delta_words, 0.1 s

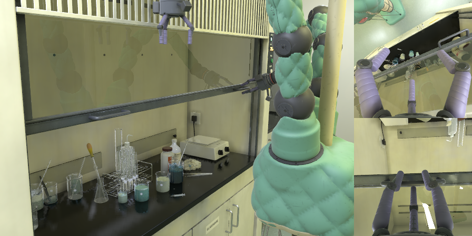R 379 203 1854, -75 42 52, -32 46 -83, 46. L -16 -24 1130, 0 100 0, -57 0 -82, 102. Camera 670, 0 19 98, 100 -1 0

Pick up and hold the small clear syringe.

R right 11 up 6 near 8 L right 12 down 4 near 5 tipaway 0
